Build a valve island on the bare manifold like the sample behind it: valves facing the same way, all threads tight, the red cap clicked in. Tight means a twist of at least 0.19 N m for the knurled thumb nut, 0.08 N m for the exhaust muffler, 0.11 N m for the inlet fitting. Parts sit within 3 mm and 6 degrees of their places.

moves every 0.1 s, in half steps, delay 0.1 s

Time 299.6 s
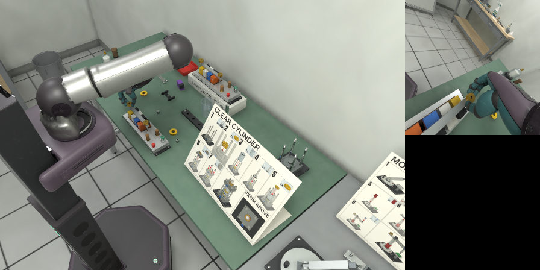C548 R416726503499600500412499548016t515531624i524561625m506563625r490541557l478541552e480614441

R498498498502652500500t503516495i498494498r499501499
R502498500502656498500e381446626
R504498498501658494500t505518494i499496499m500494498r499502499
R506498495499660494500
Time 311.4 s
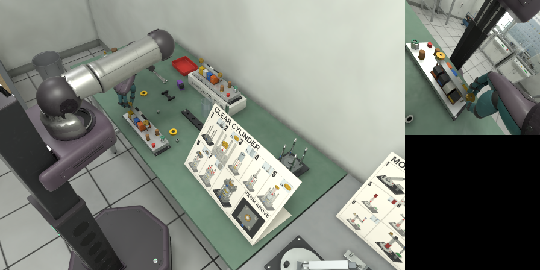C548 R416726504499600497452497412017t514531624i524563625m506564625r490543556l478541551e465629468

R500498496
hold
hold
R502498496502498500500t504511497i499495499m500496499
R502498496502494500500t501503500i500499500m500499500
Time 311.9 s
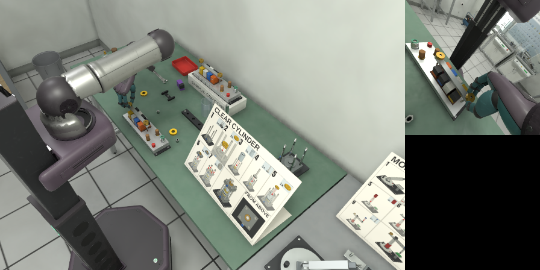C548 R416726504499600497452497412017t515531624i524563625m506564625r490543556l478541551e465629468

R502498496500478500500t500499500i500502500m500502500
R500500496500456500500t500497500i500504500m500504500
R500500498500416500500t501494500i500507500m500507500r500500501l500500501
R498500498500382500500t501493500r500498504l500500503
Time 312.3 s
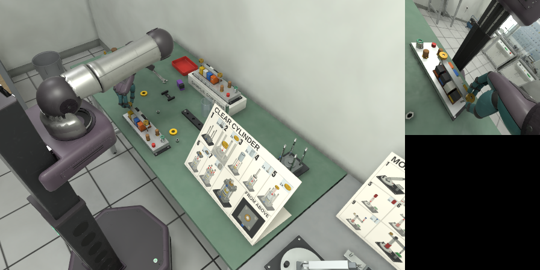C548 R417726504499600497465497406023t514528624i524566625m506567625r490543556l478541551e462628471

R496498498500356500500t501495500r500499503l500499503e428480558
R496496498500344498500r500498506l501498505
R496496498500340498500l500499503
R498496498500338498500r500500504l500500503
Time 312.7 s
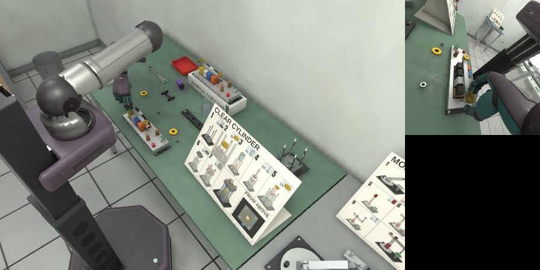C548 R416726504501600498537498407033t515522624i524571625m506571625r490540561l479540556e451624479

R498496496500336498500r500500502l500500502
R498498496500336498500r500500502e473442507
R497498494500336500500r500500502
R497498494500338500500l501500501
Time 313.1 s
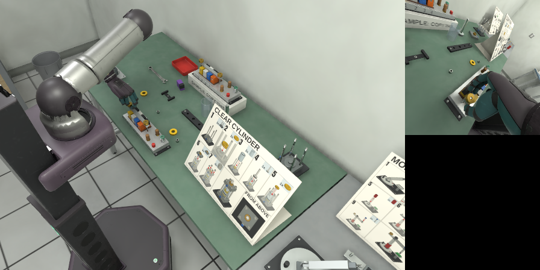C548 R416726504503600500595497468034t515522624i524571625m506571625r490540565l478540558e446615481

R497496494500338500500
R497496492500338500500e518432466
R497496492500336500500l500499501e535436452
R499498490500340500500e548440440
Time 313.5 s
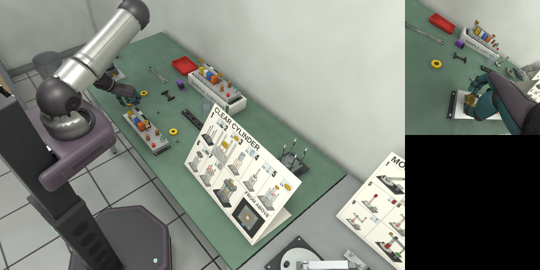C548 R416726504502600502586497551034t515522624i524571625m506571625r490541566l479540559e448605477

R499498488500362500500e550452438
R498498486500390500500e546464445
R499498488500428500500e534478460
Re521490476
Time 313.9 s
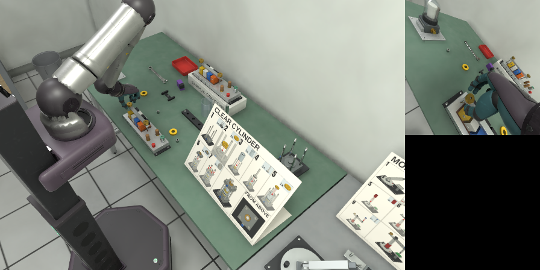C548 R416726504501600502536497593034t515522624i524571625m506571625r490541566l479539560e453599470

hold
hold
hold
hold
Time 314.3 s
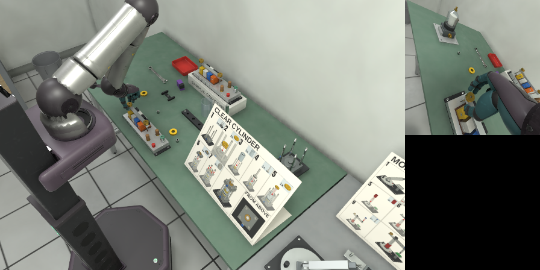C548 R416726503501600502520497598034t515522624i524571625m506571625r490541566l479539560e455598467

R500498498500504500500t500504500i500495500m500495500
R500498498500506500500
Rt500504500i500495500m500495500
Rt500504500i500495500m500495500
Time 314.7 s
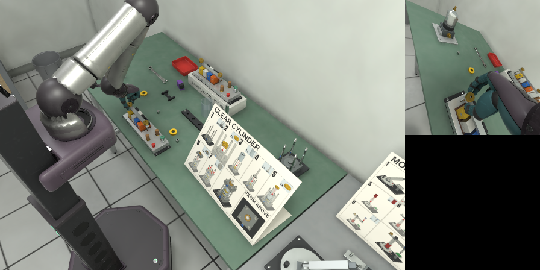C548 R416726503501600502522497598026t515526624i524567625m506567625r490541566l479539560e455598467

R500498498500502500500i500495500m500495500
R500500498500506500500t500504500i499500500m500499500
R500500496500522500500t500504500
R500500496500542500500t500504500
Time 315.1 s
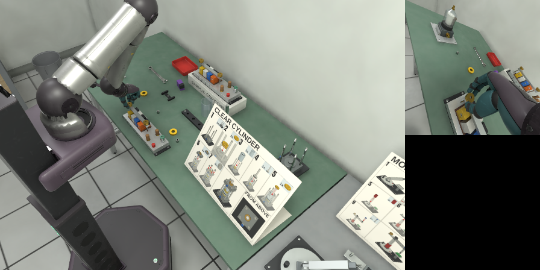C548 R416726503501600502526498597020t515530624i524566626m506565626r490541566l479539560e454598468

R500498498500574500500t499500500i500498499m500498499e468524538
R500498500500602500500t501510497i499491498m500493497r500500499l500501498
R498500500500620500500t503521492i499487496m499488495r500500497l501500497
R498500498500628498500t505532486i498485495m499485494l501500497e463552548
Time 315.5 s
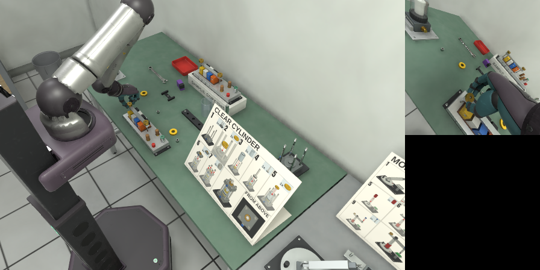C548 R416726504501600502559498581017t512530624i524563625m506562625r490541565l479539559e451601472

R498498496500624498500t508532486r500500497l501500497
R498498498500616498500t511531487r500500497
R498498498498606498500t513530487i497487495l500500498
R498498498498596500500r500500497l500500498
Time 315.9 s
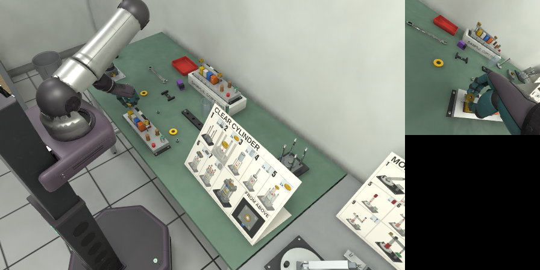C548 R416726504502600501596497529013t508533623i525561625m506561624r491540561l479539555e446608479

R498498498500582500500
R500498500500566500500t515529488i497486495r500501497l500501498e507530505
R500498498500544500500
hold
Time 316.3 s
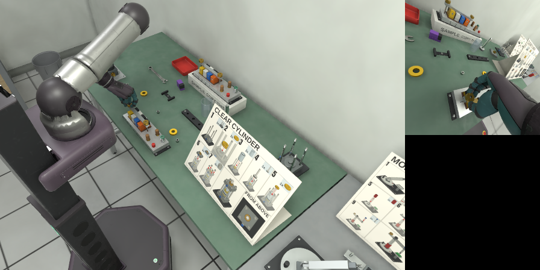C548 R416726503503600500599497485012t509534623i525562625m506561625r491541558l479540553e445615481

R502498500500512500500t515529487i496484494m500486493r499501498l500501499
hold
Rt516529487r499501499l500501499
hold
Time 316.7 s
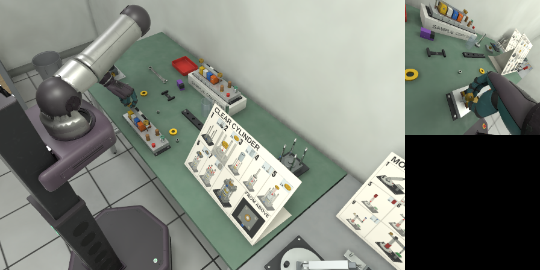C548 R416726503503600499598497480012t509534623i525562625m507561624r490542556l478541552e445615481

Rt517530487r500501499
hold
hold
R502496500t509516495i497491497m499493497
Rt499500500i500499500m500499500
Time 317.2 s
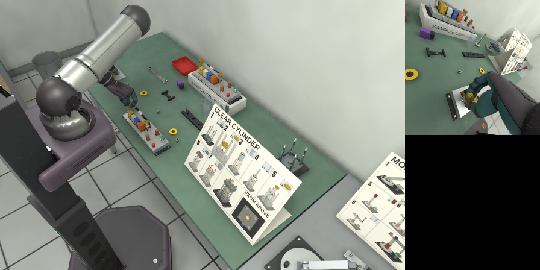C548 R416726503503600499598497480014t511532624i525562625m506561625r490543556l478541551e445615481

R502494500t499498500i500502500m500502500
R502492500t500497500i500504500m501504500
R500484498t502490500i500511500m500510500r500499502l500499502
R504474496500498500500t505486500i499513500m500515500r500499504l501497503
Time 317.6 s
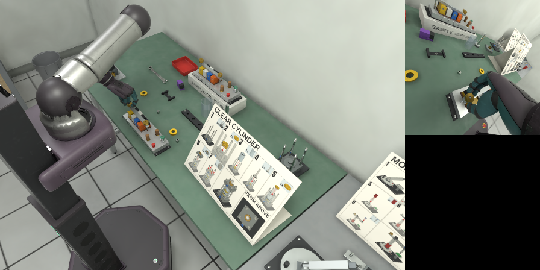C548 R416725504503600499598497480021t510529624i526565625m507565625r490543556l478541551e445615481

R512458481500494500500t504490500i499508500m500510500r500497505l501498505
R526446465500488500500t503496500i499503500m500504500r500499506l500499503
R549452434500478500500i499500500m500499500l500500502
R574468403500468500500r500501503l500500502
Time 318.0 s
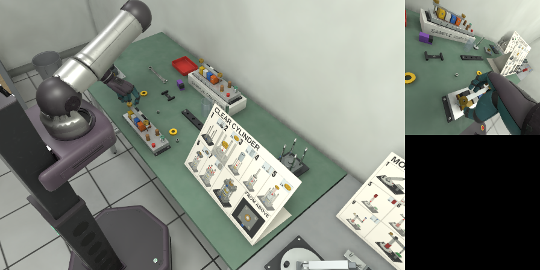C548 R419718500503600500599497485043t514517624i524575625m507576625r490540563l478539556e449607477

R591486379500460500500r500500502e568442420
R597500373500458500500r500500502l501500502e569454416
R582514386500462500500l501500502e559476431
R562526409500470502500r500500501e547496449
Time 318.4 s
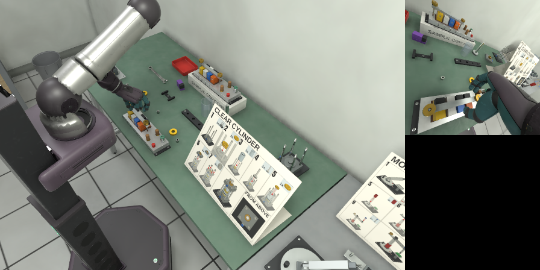C548 R433717482503600501600497506043t514518624i524575625m507575625r490541565l479539559e459600465

R538528442
R520524466500490500500
R508516485
hold
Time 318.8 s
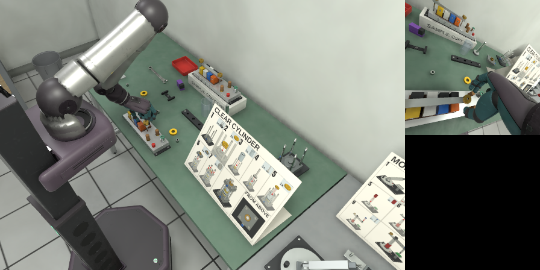C548 R438721475502600501599498514043t514518624i524575625m507575625r490540566l479539559e463601462

hold
hold
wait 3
R500504498t501505500i500496500m500495500
R500512498
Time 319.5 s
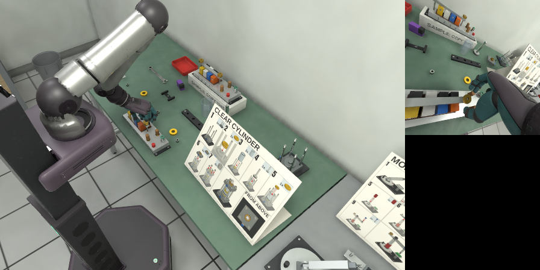C548 R438722475503600501599497514040t515519624i524574625m507574625r490540566l479539559e463602462

R500518498498500500500i500496500m500495500
R500522498t500503500i500496500m500495500
R500518498t500503500i500496500m500495500
R500512498i500496500m500495500
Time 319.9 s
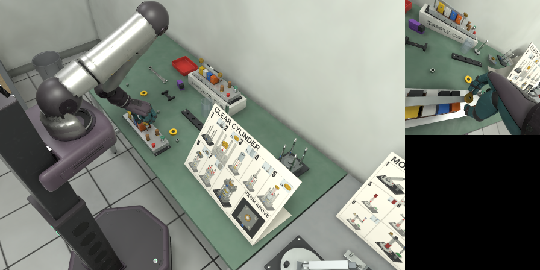C548 R438725475503600500599497514029t515524624i524569625m507567625r490540566l479539559e463605464

R500506498t500503500i500496500m500495500
R500502498500502500500t500503500i500496500m500495500
Rt500503500i500496500m499500500
R498500498500506500500t500503500i500496500m500501500
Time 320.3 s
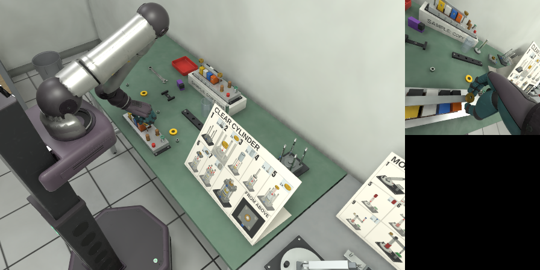C548 R439726475503600500599497514022t515526624i524565625m507563626r490540566l479539559e463605464

R498500498502520500500t500504500i500501500
R498500498502542500500
R500500500500578500500t500504500e514526496
R500500500500608500500t499500500i499499500m500499500
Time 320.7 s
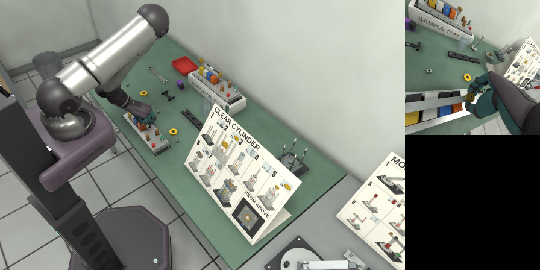C548 R438726475503600500600497496020t515530624i524566625m507565625r490540566l479539559e463607464

R500500500500630500500t501511497i499493499m499493498r500500499l500500499
R500498500500642500500t503523492i498487496m499488495r500500497l500500498e537542474
R500498500500646502500t505531487i498485495m499485493l501500497
R502498500500646502500r500500497
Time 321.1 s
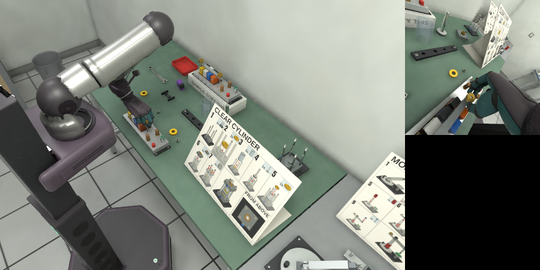C548 R439726475503600499579497439015t510532623i524562625m506563625r490540564l479539558e466612463

R500498498500634502500t509526490r500500497l501501497
R500496498498622500500t510528489i497487495m500485493r500500497
R500496498500606500500t511529488i497486495m499484493r500500497l500500498e540526445
R500496498500594502500m499484493r500500497l500500498
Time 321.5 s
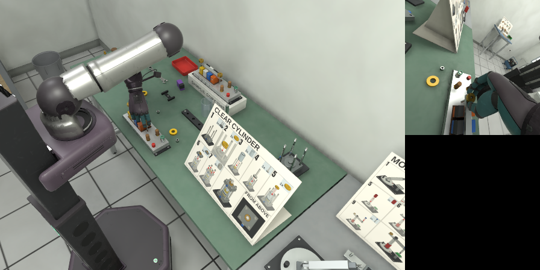C548 R439726476501600497513497401014t510533623i524561625m506563625r490540560l479540554e474618454

R500498498500580502500t512529488l500500498
R500496498500566502500
R500498498500544500500t511530487r500501498l500501499
hold
